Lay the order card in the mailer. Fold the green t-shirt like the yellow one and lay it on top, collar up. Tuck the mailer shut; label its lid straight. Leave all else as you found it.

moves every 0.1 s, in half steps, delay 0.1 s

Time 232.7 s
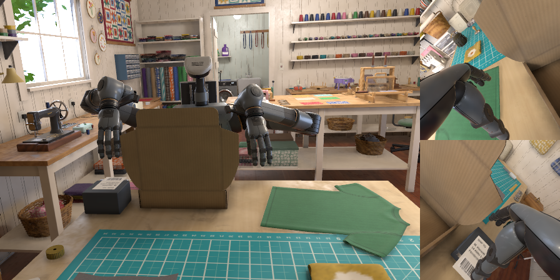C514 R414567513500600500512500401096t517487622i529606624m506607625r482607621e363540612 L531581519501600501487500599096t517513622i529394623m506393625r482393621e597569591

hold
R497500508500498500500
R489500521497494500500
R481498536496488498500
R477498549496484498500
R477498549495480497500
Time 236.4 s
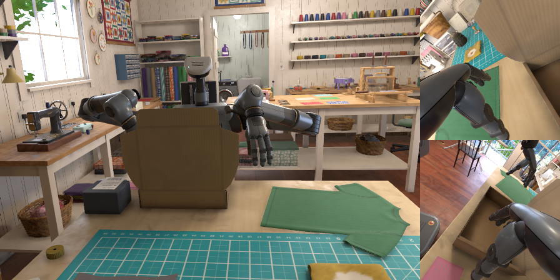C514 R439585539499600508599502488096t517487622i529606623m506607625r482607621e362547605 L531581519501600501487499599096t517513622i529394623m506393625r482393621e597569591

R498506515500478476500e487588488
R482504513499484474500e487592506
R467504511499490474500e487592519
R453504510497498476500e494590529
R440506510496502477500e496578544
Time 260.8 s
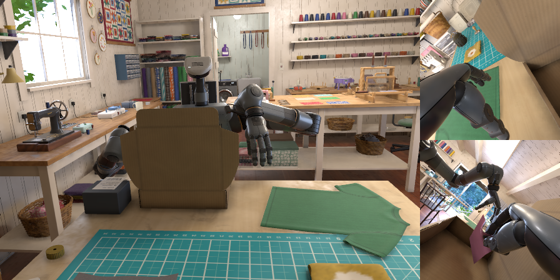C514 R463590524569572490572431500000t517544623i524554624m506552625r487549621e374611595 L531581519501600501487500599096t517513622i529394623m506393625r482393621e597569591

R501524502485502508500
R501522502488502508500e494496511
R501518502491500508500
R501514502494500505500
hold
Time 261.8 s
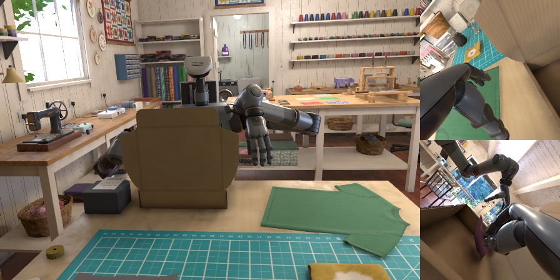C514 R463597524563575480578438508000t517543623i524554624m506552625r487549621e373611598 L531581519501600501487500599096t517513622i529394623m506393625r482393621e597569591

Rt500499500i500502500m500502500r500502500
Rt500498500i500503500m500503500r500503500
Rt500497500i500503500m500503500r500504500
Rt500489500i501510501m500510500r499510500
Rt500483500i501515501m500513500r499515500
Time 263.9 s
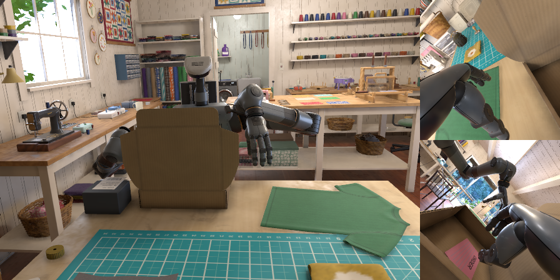C514 R459595525563575480578437508040t517518623i526575624m506575625r485575621e373611599 L531581519501600501487500599096t517513622i529394623m506393625r482393621e597569591

R483492502
hold
hold
hold
R501488504501504502500
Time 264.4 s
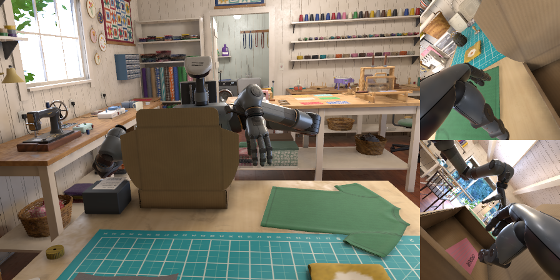C514 R456593525563575480578438508040t517518623i526575624m506575625r485575621e372611600 L531581519501600501487499599096t517513622i529394623m506393625r482393621e597569591

R501474510505512503500
R502460514510518505500
R500454516514522507500
R500460516515526505500e469454519
R498470515514528504500
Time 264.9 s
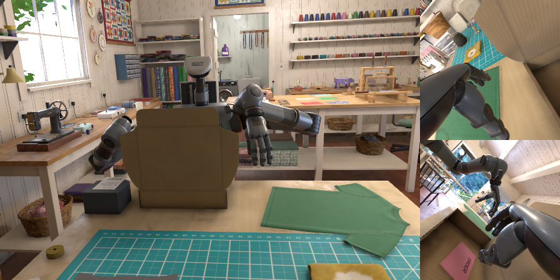C514 R456585527556580478580441491040t517518623i526575624m506575625r485575621e368605602 L531581519501600501487499599096t517513622i529394623m506393625r482393621e597569591

R496476514513528502500
R495480512511526501500
R496484511510526502500
R495488510510524502500e483466526
R494490508508520501500e477440531
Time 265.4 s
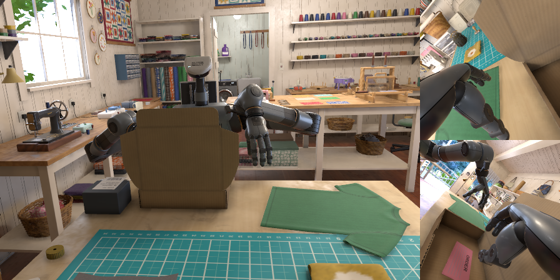C514 R455579531548584473576445465040t517518623i526575624m506575625r485575621e361595609 L531581519501600501487499599096t517513622i529394623m506393625r482393621e597569591

R497492505506512500500e474416534
Re483438523
R501500502500502500500
hold
hold
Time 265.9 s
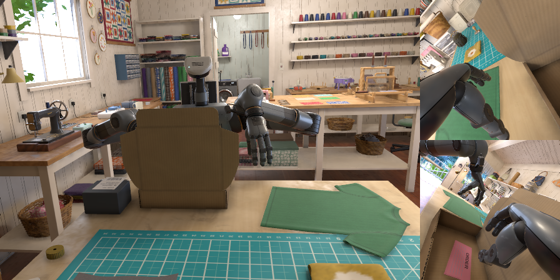C514 R454578532546585473573447457040t517518623i526575624m506575625r485575621e357581615 L531581519501600501487500599096t517513622i529394623m506393625r482393621e597569591

hold
R500494500 L500494500
R500486500e500484500 L500486500e498486501
R500476500e500474500 L500476500e501474502
R500468500e500466500 L501466502e498468501
R501460502e500462497 L501458502e499460498
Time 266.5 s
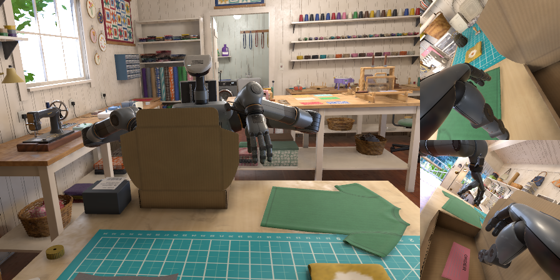C514 R454575532546585472573447457040t517518623i526575624m506575625r485575621e357579615 L531578519501600501487500599096t517513622i529394623m506393625r482393621e597566591

R500452500e500460494 L500452500e497456497
R500460500e502468496 L500462500e499466498
R500460500e502464499 L500462500e499464498
R500458500e500456500 L500458500e500458500
R500464500e500460500 L498462501e500462500
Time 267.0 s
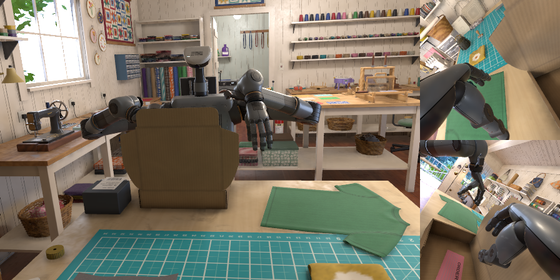C514 R454564532546585473573447457040t517518623i526575624m506575625r485575621e357569615 L531567519501600501487499599096t517513622i529394623m506393625r482393621e596556591

R500466500e500466500 L498466501e500466500
R500462500e502464499 L500464500e500464500
R500458500e500458500 L500458500e500458500
R501458502e500458500 L500458500e500458500
R501462502e500460500 L501460502e500460500
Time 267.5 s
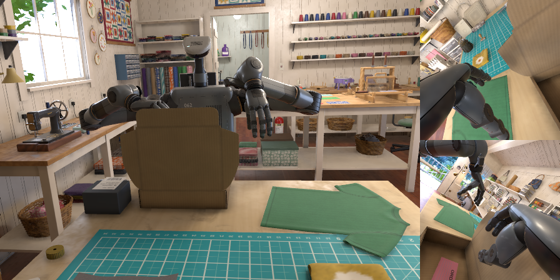C514 R454553531546585472573447457040t517518623i526575624m506575625r485575621e357558615 L531557519501600501487499599096t517513622i529394623m506393625r482393621e596546591

R500464500e500464500 L501464502e500464500
R500462500e500464500 L500464500e500464500
R500462500e500462500 L500464500e500462500
R500464500e500462500 L500462500e500462500
R500464500e500464500 L500462500e500464500
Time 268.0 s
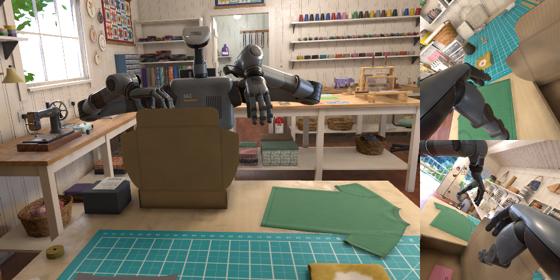C514 R454543532546585472573447457040t517518623i526575624m506575625r485575621e357548615 L531546519501600501487499599096t517513622i529394623m506393625r482393621e596535591

R500464500e500464500 L500464500e500464500
R500464500e500464500 L500466500e500464500
R500466500e500464500 L500466500e500464500
R500466500e500466500 L500466500e500466500
R498466501e501466502 L500466500e500466500
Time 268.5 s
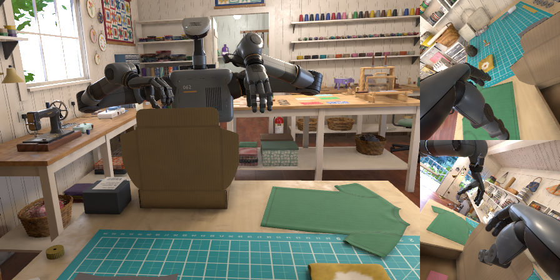C514 R454533531546585472573447457040t517518623i526575624m506575625r485575621e357538615 L531537519501600501487499599096t517513622i529394623m506393625r482393621e596526591

R498460501e501460502 L500462500e500460500
R500456500e500456500 L500456500e500456500
R501458502e500458500 L501456502e500456500
R501462502e500460500 L501460502e501460502
R500470500e500466503 L500470500e498468501
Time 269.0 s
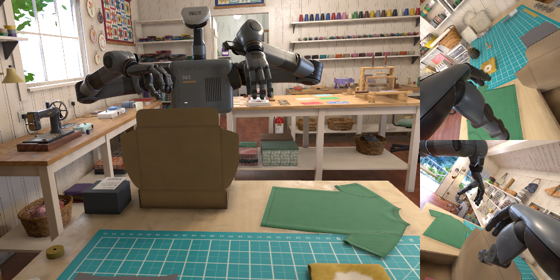C514 R454522532546585472573447457040t517518623i526575624m506575625r485575621e357527615 L531526519501600501487499599096t517513622i529394623m506393625r482393621e596515591

R500480500e501474502 L500480500e500476503
R500490500e501484502 Le501484502
hold
hold
L500498500
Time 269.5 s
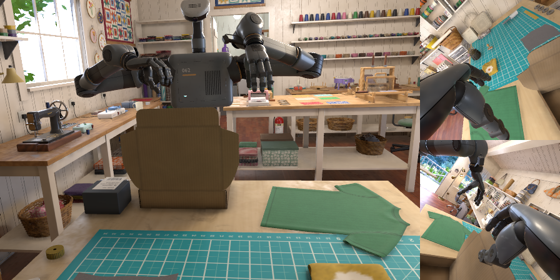C514 R454518532546585472573447457040t517518623i526575624m506575625r485575621e357522615 L531522519501600501487499599096t517513622i529394623m506393625r482393621e597509591

B500500503
B500500509
B500500518
B500500528
R504498499e498480501 B500500537
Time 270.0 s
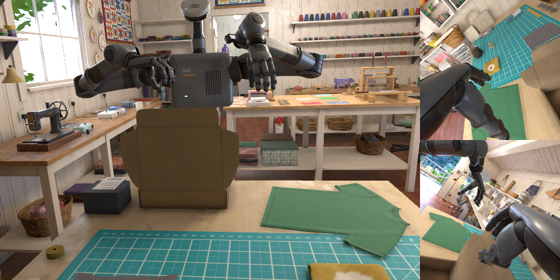C514 R458518531547584474574447460040t517518623i526575624m506575625r485575621e358522613 L535521521501600501484500599096t517513622i529394623m506393625r482393621e598509594

L504500502 B500500544
L504500502 B500500550
B500500556
R501500502 B500500563
B500500569
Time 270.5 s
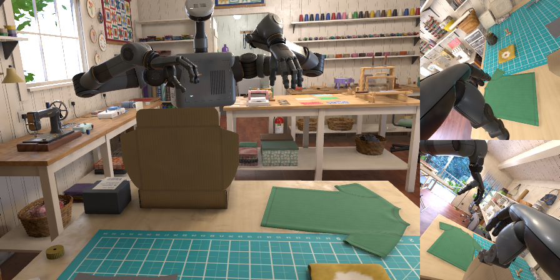C514 R480518528551585483580447474040t517518623i526575624m506575625r485575621e365519593 L558521533500600501467500594096t517513622i529394623m506393625r482393621e606509615

B500500573
L503500503 B500500577
B500500581
R501498502500498500500e502508496 B500500583
B500500585
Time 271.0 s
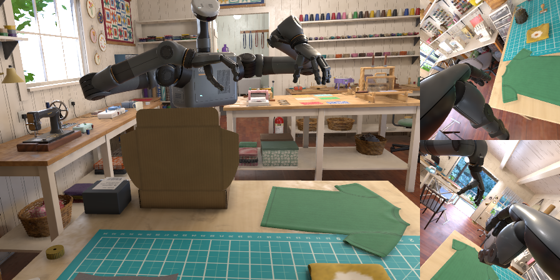C514 R514518533553585498585447497040t517518623i526575624m506575625r485575621e385519563 L587521559500600501442499581096t517513622i529394623m506393625r482393621e610509650

L500498500 B500500585
B500500583
B500500582
B500500580
B500500577
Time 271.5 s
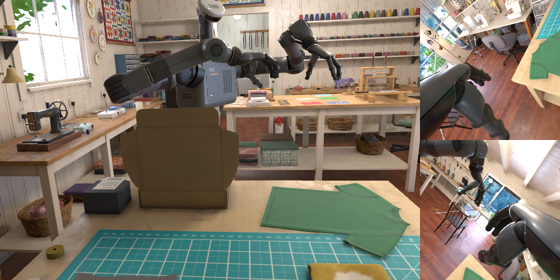C514 R548518549551585515581447524040t517518623i526575624m506575625r485575621e417520537 L610521596500600501419499559096t517513622i529394623m506393625r482393621e604509690

B500500572
B500500568
B500500561
B500500556
R497500500 B500500548
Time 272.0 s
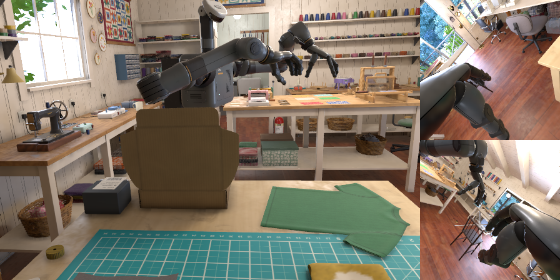C514 R571518569546585527573447544040t517518623i526575624m506575625r485575621e448520524 L619521630500600501407499537096t517513622i529394623m506393625r482393621e589509721

R497500497 L499500498 B500500541
B500500533
R499500498500502500500e498492501 B500500525
R499500498e496490501 L500498497 B500500516
Re504514502 L499500496 B500500508
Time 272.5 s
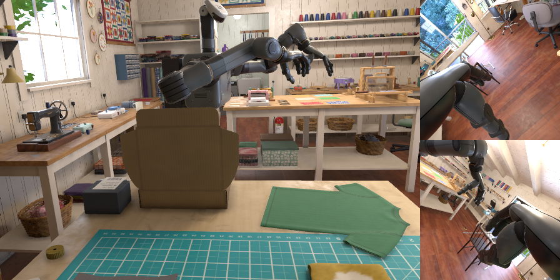C514 R581518581542585532567447552040t517518623i526575624m506575625r485575621e466520521 L620521648500600501403499525096t517513622i529394623m506393625r482393621e578509735

B504500502
B515500499
B529500499
R510504496 B542500499
B551500499
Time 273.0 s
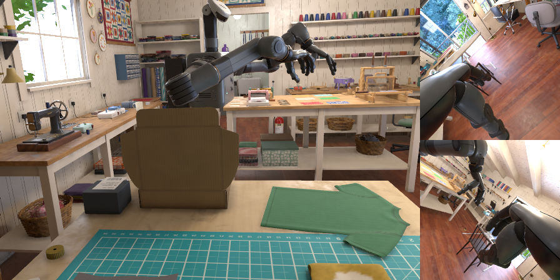C514 R588517580543584533566446553040t517518623i526575624m506575625r485575621e474522520 L627520647500600501403500524096t517513622i529394623m506393625r482393621e583509735

B557500499
B561500500
B560500500
B555500499
B548500499
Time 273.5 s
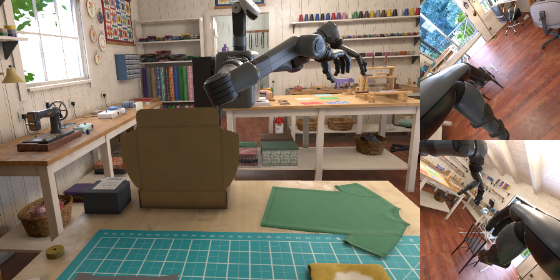C514 R620518572542585533566447553040t517518623i526575624m506575625r485575621e504522513 L659522639500600501403499524096t517513622i529394623m506393625r482393621e612509728

B538500500
L494496502 B525500500
B511500500
B502500497
B499500491
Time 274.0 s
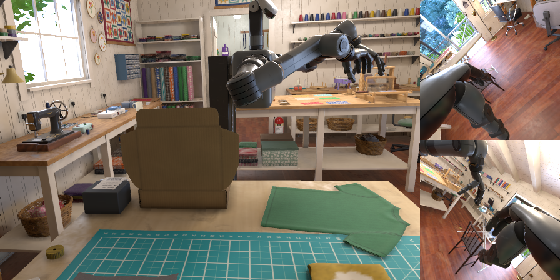C514 R635518569542585533567447552040t517518623i526575624m506575625r485575621e520522509 L674522636499600501403499524096t517513622i529394623m506393625r482393621e629509723

B500500482
B501500474
Re492472499 L508504493 B502500467
B502500461
B502500454
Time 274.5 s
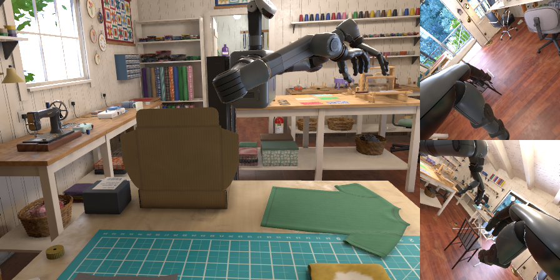C514 R628518560544585529571447547040t517518623i526575624m506575625r485575621e511520510 L673522624500600501405499532096t517513622i529394623m506393625r482393621e636509716

B502500448
R494498500 B503500442
L500500497 B503500437
B503500433
B504500428
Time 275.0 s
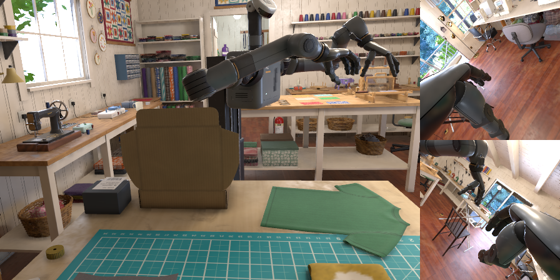C514 R611518542550585519579447531040t517518623i526575624m506575625r485575621e487519516 L668521594500600501414499551096t517513622i529394623m506393625r482393621e651509694

R497498500 B504500423
Re496494501 B504500421
B504500418
L497498500 B504500415
B504500413
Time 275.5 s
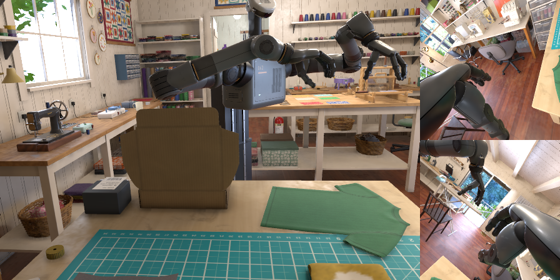C514 R582518523553585504584447507040t517518623i526575624m506575625r485575621e457518534 L652521557500600501432499574096t517513622i529394623m506393625r482393621e664509658

B504500414
B504500414
R498500501 B504500414
B504500416
B504500418
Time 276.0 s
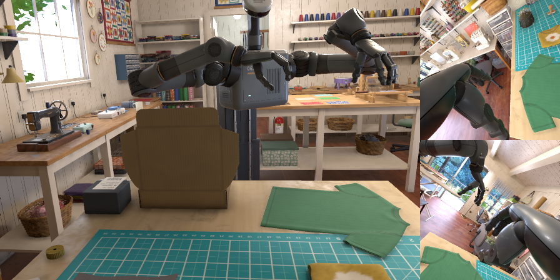C514 R546518512552585487582447480040t517518623i526575624m506575625r485575621e430518562 L623521522500600501459499591096t517513622i529394623m506393625r482393621e666509615

B504500421
B504500425
L501500502 B504500429
B503500433
B503500438
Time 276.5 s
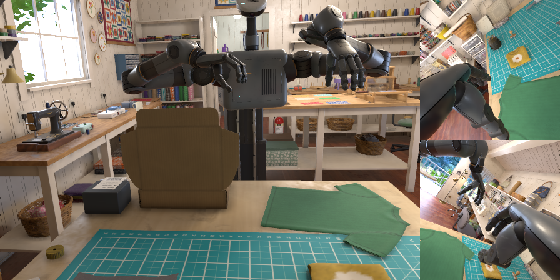C514 R512518513546585473573447458040t517518623i526575624m506575625r485575621e415518594 L589521501501600501486499599096t517513622i529394623m506393625r482393621e656509577

B503500444
R503500500 L501500502 B503500450
B502500457
L503500500 B502500463
B501500471
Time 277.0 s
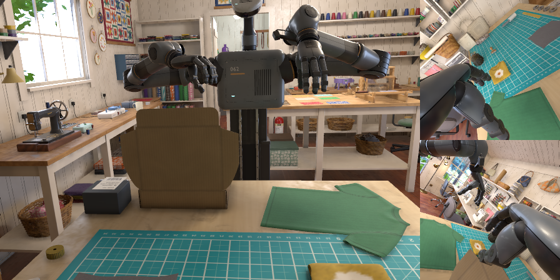C514 R491518519540585465564447445040t517518623i526575624m506575625r485575621e410518618 L564521493501600501505499600096t517513622i529394623m506393625r482393621e643509553

B501500478
Re502504496 B501500485
R504500499e502530487 L503500500 B501500492
R503500497
hold
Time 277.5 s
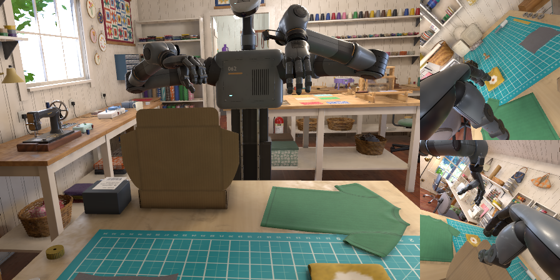C514 R484518522538585462560447441040t517518623i526575624m506575625r485575621e410520627 L555521491501600500512500599096t517513622i529394623m506393625r482393621e637509545

L503500500
hold
hold
hold
R500500500
hold
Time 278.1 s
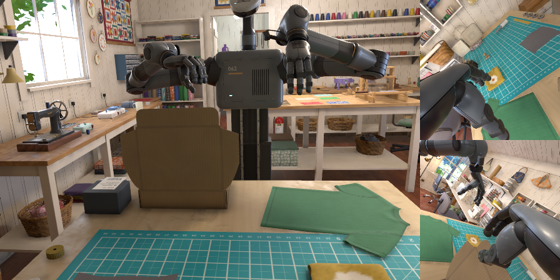C514 R484518521538585462561447441040t517518623i526575624m506575625r485575621e410522626 L556521491501600500512500599096t517513622i529394623m506393625r482393621e637509545

hold
R503500500m500499500r500499500 L503500500m500501500r500501500
R515502490500500497500t500505500i500496500m500495500r500495500 L508508493t500495502i499506501m500506500r501506500
R530506476502500496500 L515518487500502500500t500489502i499511501m500512500r501512500
R548508461502498493500i500496500m500495500r500495500 L524530479i499511501m500512500r501512500
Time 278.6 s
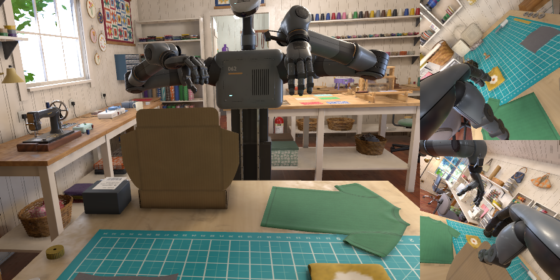C514 R486518520539584463560446441035t517520623i526573624m506572625r485572621e409520625 L557522490501600500512500599096t517510623i529398625m506397625r482397621e637510546

R560512453502498493500t500503500i500496500m500497500 L533536474t500489500i499512500m500512500r501512500
R555512454502500493500t499500500i500500501m500499500e501420446 L533536474498502501500t500490500i499512500m500512500r501512500
R547510459501502492500t500505499i500498499m500498499e501480443 L528530478t500490500i499511500m500512500r501512500
R546510462501502492500t500499500i500499500m500499500e500540431 L525530480500502500500t500489500i499511500m500512500r501512500
R552516460502502493500t500504500i500497500m500498500e508580416 L524532476500502500500t500489500i499511500m500512500r501512500e508506509
